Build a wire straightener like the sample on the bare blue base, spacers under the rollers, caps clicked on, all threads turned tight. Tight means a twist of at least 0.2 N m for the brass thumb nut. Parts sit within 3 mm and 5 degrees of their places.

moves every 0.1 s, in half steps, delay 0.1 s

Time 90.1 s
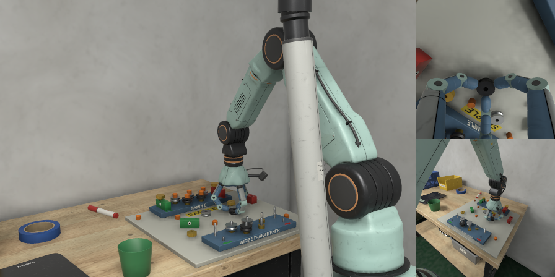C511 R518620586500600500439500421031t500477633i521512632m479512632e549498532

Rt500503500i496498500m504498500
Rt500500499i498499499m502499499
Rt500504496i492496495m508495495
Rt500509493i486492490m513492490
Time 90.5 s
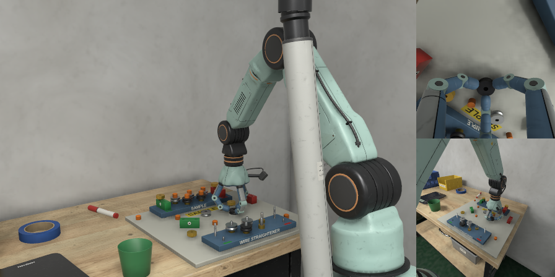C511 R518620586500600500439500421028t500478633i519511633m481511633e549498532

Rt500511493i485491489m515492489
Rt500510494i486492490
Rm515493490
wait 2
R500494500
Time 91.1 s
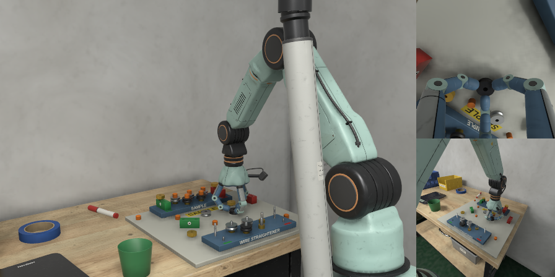C511 R518620586500600500439500421026t500479632i518511632m481510632e549498532

R500486500500502500500
R501468496500508500500
R502452490500516500500
R509444475500522500500
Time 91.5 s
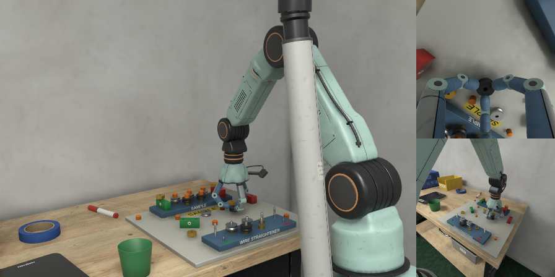C511 R518617586500600500437500423026t500479632i518511632m481510632e550496530

R517446458500528500500
R522458443500532500500t500510495i487491491
R523472435498532498500
R524484431498532498500
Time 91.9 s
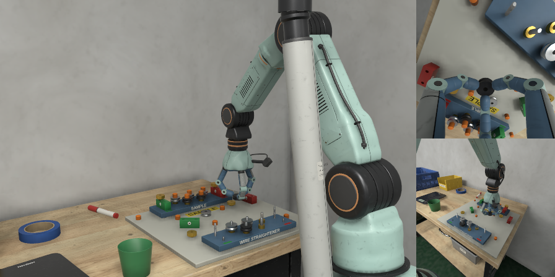C511 R521606578499600500422500437026t500479632i518511632m481510632e556488520

R524492429500532500500
R527498428500534500500
R527500428498534500500
R524502431498532500500
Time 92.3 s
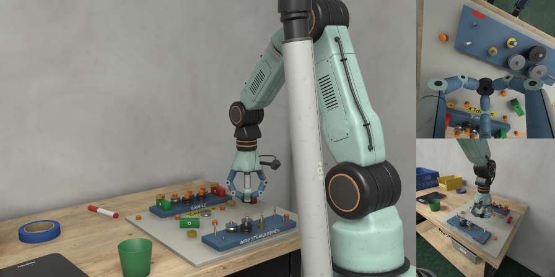C511 R526604562500600501409500458026t500479632i518510632m482510632e562483508

R523504435498532500500
R521506445498532500500
R517506458500530500500i487490490
R510506471500526500500
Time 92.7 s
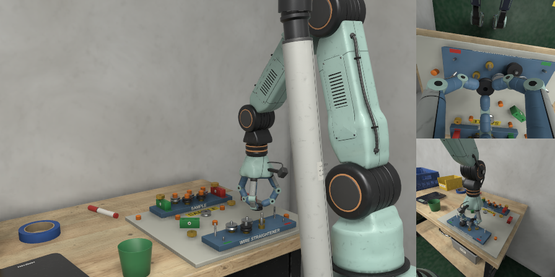C511 R532604549500600500402500482026t500479632i518510632m482510632e567480500

R506506483498520500500
R502506490
R501506496
hold
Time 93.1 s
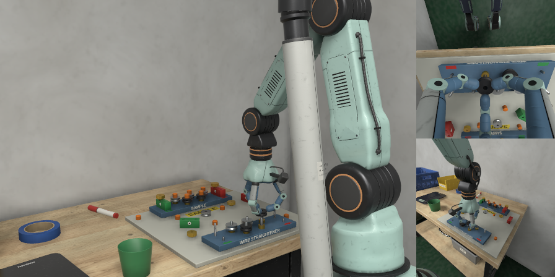C511 R533606544500600500400500496025t500479632i518509632m482509632e569479498

hold
hold
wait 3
R502504500
R502506500
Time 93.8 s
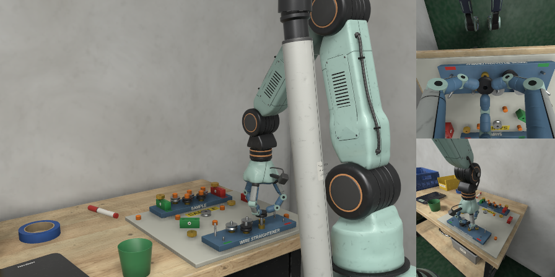C511 R533606544500600500400500496025t500479632i518509632m482509632e569479498

R500508500
R500508500
R500510500
R500510500
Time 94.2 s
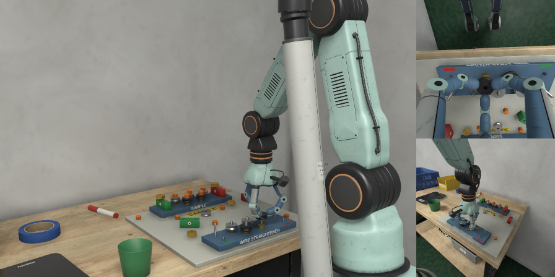C511 R533608544500600500400500496025t500479632i518509632m482509632e568479499

R500510498
R500508498
R500508500
R500510500
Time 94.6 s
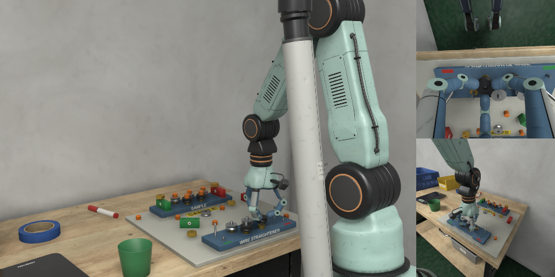C511 R533610544500600500400500496025t500479632i518509632m482509632e567480501

R500510500
R500508500
R500508500
R500508500
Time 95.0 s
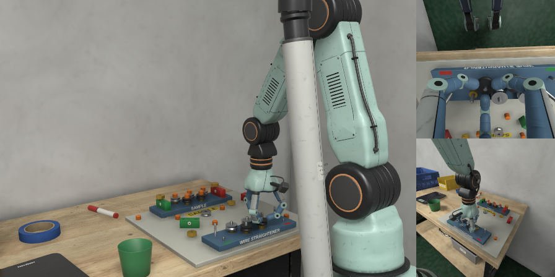C511 R533612544500600500400500496025t500479632i518509632m482509632e565480502

hold
hold
hold
Rt500508495i490494494m512496493
Rt500503498i496498498m504498498
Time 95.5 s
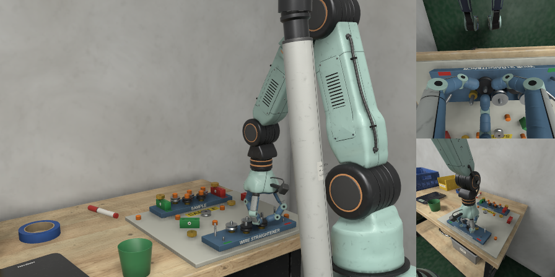C511 R533613544500600500400500496025t500479632i518509632m482509631e565481503

Rt500499500i501500500m499500500
Rt500496500i503502500m497502500
Rt500495500i504502500m496502500
Ri504503500m496503500
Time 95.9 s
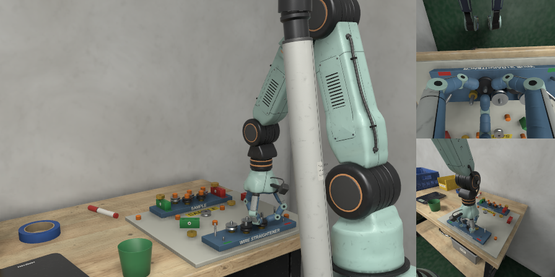C511 R533613544500600500400500496027t500478632i519509632m482509631e565481503

hold
Ri501502501m498502501
Rm499501501
R500496500
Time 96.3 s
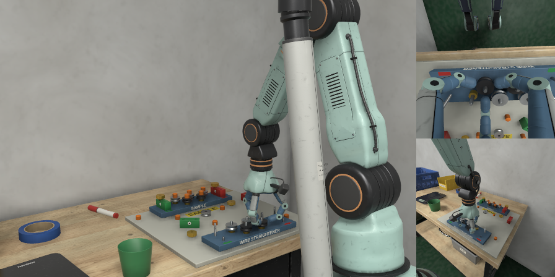C511 R533613544500600500400500496036t500474632i522512632m478512632e565481503

R500492500
R497486504502500500500
R492480511502502500500t500498500i502501500m498502500
R474474529500508500500
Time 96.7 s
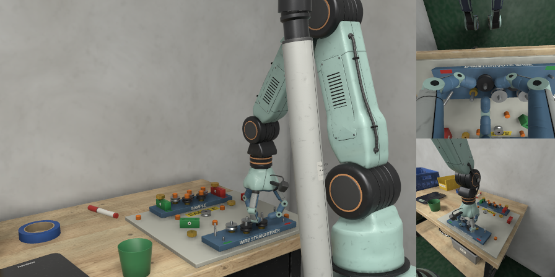C511 R533611544500600500400500496036t500474632i523513633m477513632e566480501

R454474548500516500500
R443482560500526500500i501501500
R440490563500532500500
R438494563500534500500
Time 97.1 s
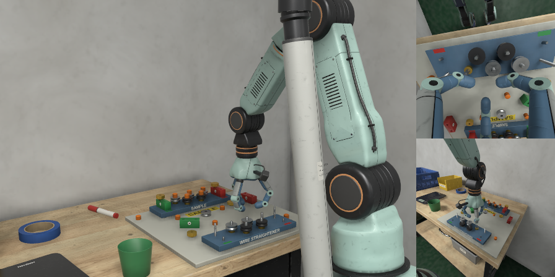C511 R523606555500600500401500511041t500472632i524514633m475514632e563482505

R438498563500534500500
R438502565502534500500
R440506563502532500500
R440510563502534500500
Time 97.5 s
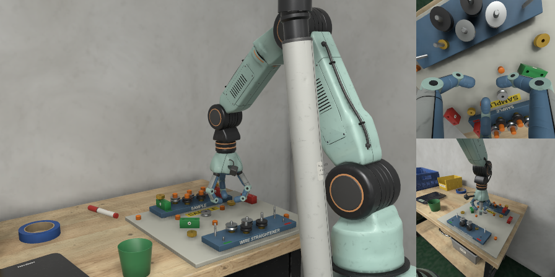C511 R510605569501600500407500536041t500472632i525514633m475515632e553487516

R441516561500534502500
R451524551500534502500
R463530540502532500500
R477528524502528500500
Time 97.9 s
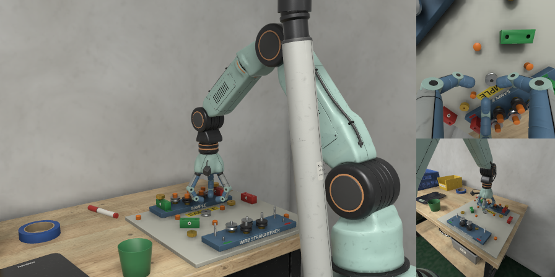C511 R498610581500600499419501559041t500472632i525514633m475515632e544496526

R490524510502520502500
R497516504502510502500
R500510502
hold
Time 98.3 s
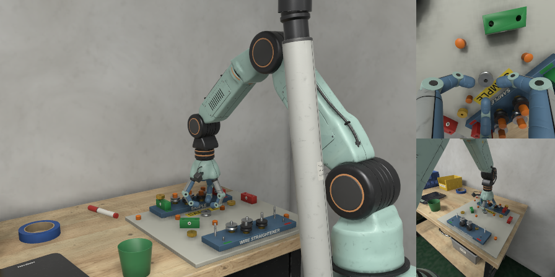C511 R496614583500600500427500568041t500472632i525514633m475515632e541500530

R500502500500500500500
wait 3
R500508500
R500516498
R500518498
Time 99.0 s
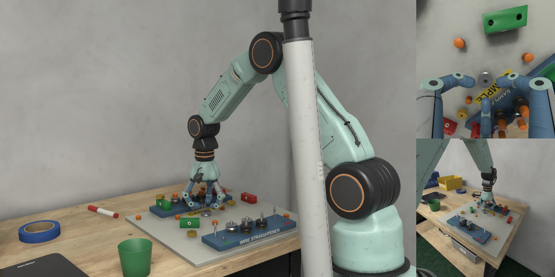C511 R496615583500600500427500568041t500472632i525514633m475515632e540500530

R498516498
R498514498
R500512500
R500508500
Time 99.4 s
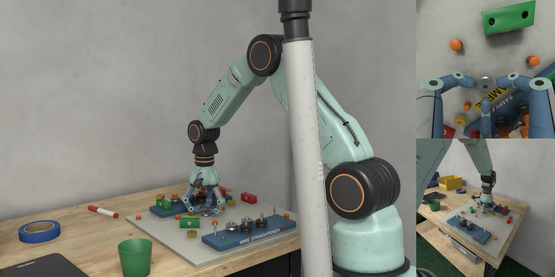C511 R496619583500600500427500568041t500472632i525514633m475515632e539502531

R500506500
hold
hold
Rt500505500i496497500m504497500
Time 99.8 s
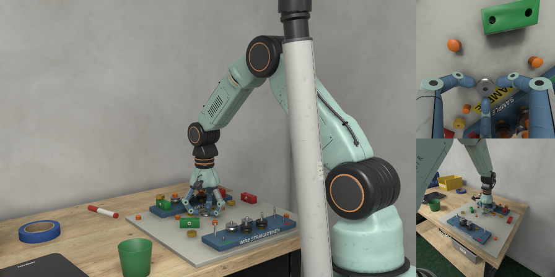C511 R496620583500600500427500568041t500472632i525514633m475515632e539502532

hold
Rt500505500i496497500
Rt500503500i495498500m504498500
Rt500502500i495498500m504498500
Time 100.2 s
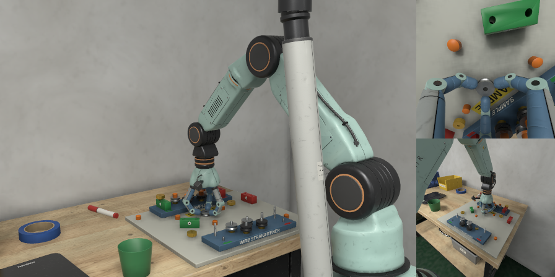C511 R496620583500600500427500568032t500477632i521512633m479512632e539502532

Rt500502500i495498500m504498500
Rt500498500i499499499m501500499
Rt500503498i494496496m506497496
Rt500508495i488493491m512493492
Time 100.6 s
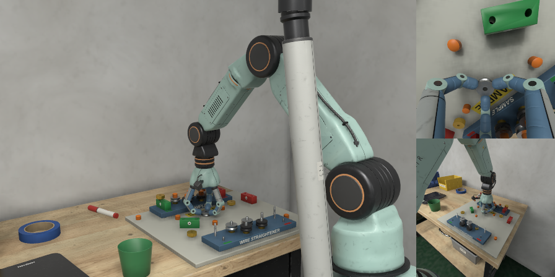C511 R496620583500600500427500568029t500477632i518510633m481511633e539502532

Rt500512493i484491488m515491489
Ri486492490m514492491
Rt500509495i489493492m513493492
Rt500507496i492494494m511495494
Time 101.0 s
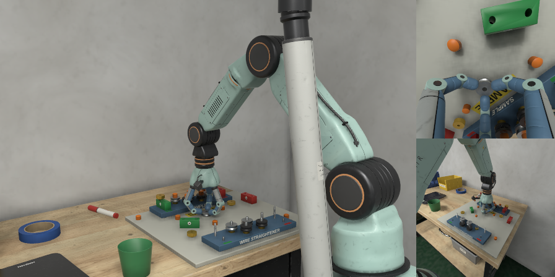C511 R496620583500600500427500568026t500478632i516510632m481510632e539502532

hold
hold
R500490500500502498500
R502476498500504498500
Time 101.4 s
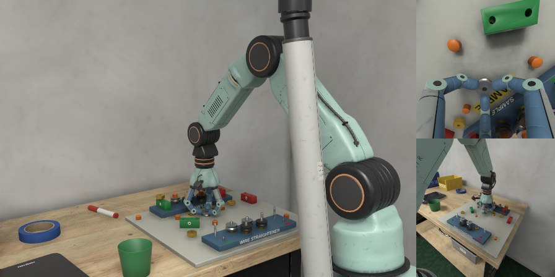C511 R496620583500600500427500568026t500478632i516510632m481510632e539502532

R512450490500506500500
R527432479500508500500
R548438465500508500500t500508495i490493493m511494493
R565454452500506500500t500509495i489492492m513493492
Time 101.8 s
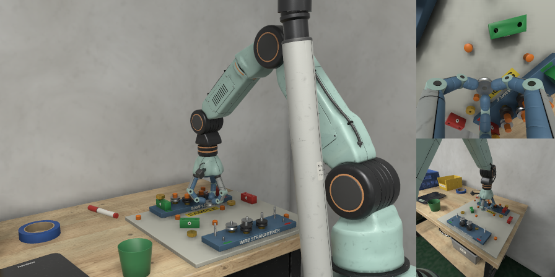C511 R500609580500600501430500572025t500478632i517510632m482510632e543497527

R575472444498506500500t500511494i487491491m514492491
R577486440498508500500
R579496441498508498500m514492490
R579500442498508498500t500511493
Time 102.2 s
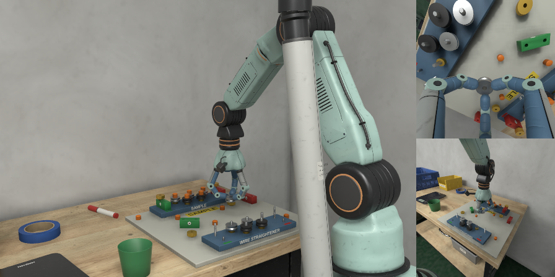C511 R516604567500600500434500575025t500478632i516509632m482510632e555487515

R572502445500508500500
R565504450500508500500
R548506463498506498500
R531508476498504498500
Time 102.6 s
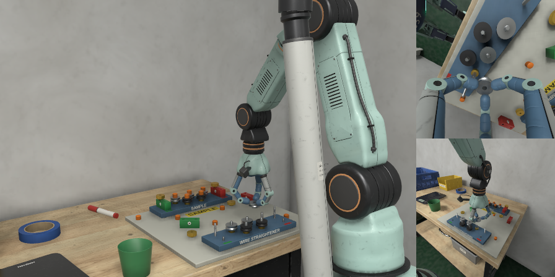C511 R531604556500600501439499579025t500478632i516509632m482510632e564481505

R517508487
R509506494
hold
hold
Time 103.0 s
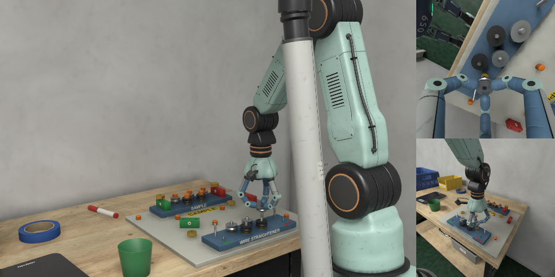C511 R535606554500600500440500580025t500478632i516509632m482510632e566480503

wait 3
R500502500
R500506502
R500508502
R500508502i488490491
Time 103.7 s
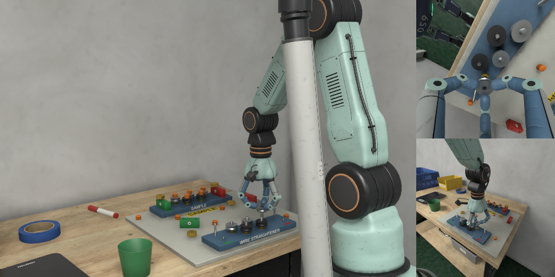C511 R535607554501600500440500580025t500478632i516509632m482510632e566481503

R500510500
R500510500
R500510500
R500508500
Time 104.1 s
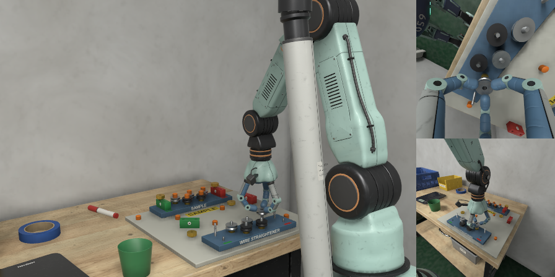C511 R535609554501600500440500580025t500478632i517509632m482509632e565481505

R500508500
R500508500
R500508500
R500510500
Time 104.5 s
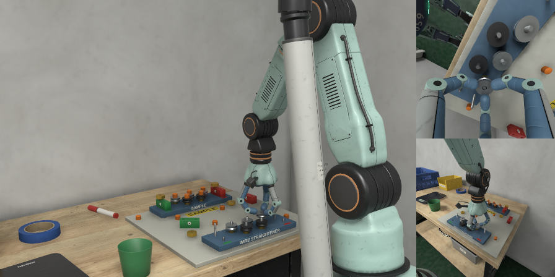C511 R535611554501600500440500580025t500478632i517509632m482509632e564482506

R500510500m513491491
R500508500
R500506500
hold
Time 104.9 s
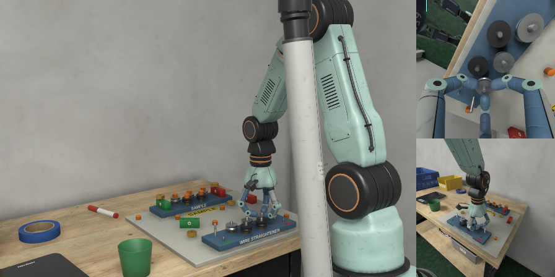C511 R535613554501600500440501580025t500478632i516509632m482509632e563482508

hold
R500502500t500506497i494495496m507495496
Rt500499500i499500500m501500500
Rt500498500i502501500m498501500
Rt500495500i504502500m496502500
Rt500495500i505503500m495503500
Rt500497500i505503500
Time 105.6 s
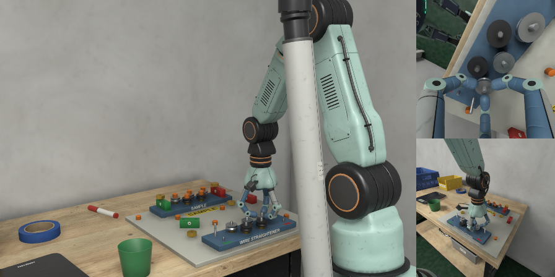C511 R535613554501600500440500580028t500476632i518510632m481510632e563482508

hold
Rm499501500
Rt500501500
Rm500501500
R500496500
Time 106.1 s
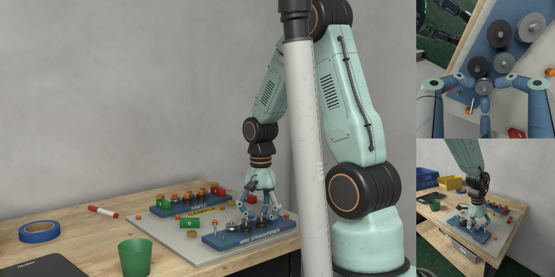C511 R535613554501600500440500580037t500473632i522513632m477512632e562482508

R500488500
R499480514500500502500
R497474534
R496474548500496500500t500494502i506504502m494504502
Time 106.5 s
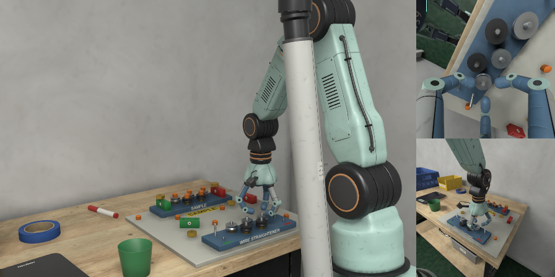C511 R534610556500600500440500580037t500474632i523513632m477513632e563482507

R496482552500488500500
R496490552500478500500
R496494552500468500500
R496496552500464500500t500499500
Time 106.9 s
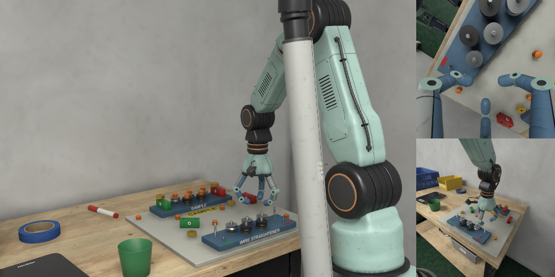C511 R533606567500600499430500572049t500468634i528516634m472516634e562483511

R496498550502464500500
R496498550502462500500
R496498552500462500500
R496500552500464500500
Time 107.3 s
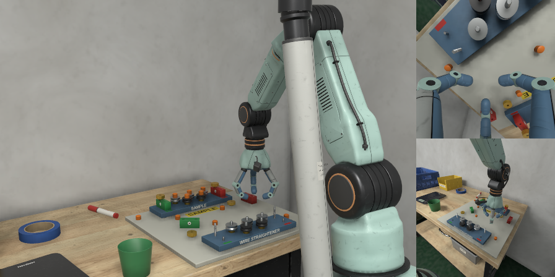C511 R533605578500600500413500550050t500467634i528516634m471517634e560486518

R496500552502464500500
R496502550502464500500
R496502552500462500500
R496502552500462500500
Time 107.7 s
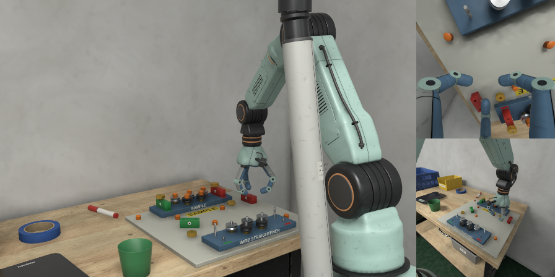C511 R532606590500600500403500524050t500467634i528516634m471517634e558490525

R496504550502464500500
R496506550502464500500
R496508550500462500500
R497510546500462500500
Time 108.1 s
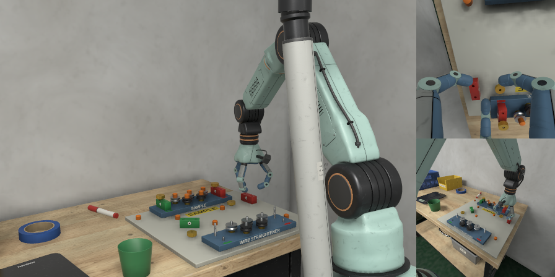C511 R531606601500600500400500496050t500467634i528516634m471517634e556495533

R496514542502462500500
R497514534502464500500
R499514524500464500500
R498514518500464500500
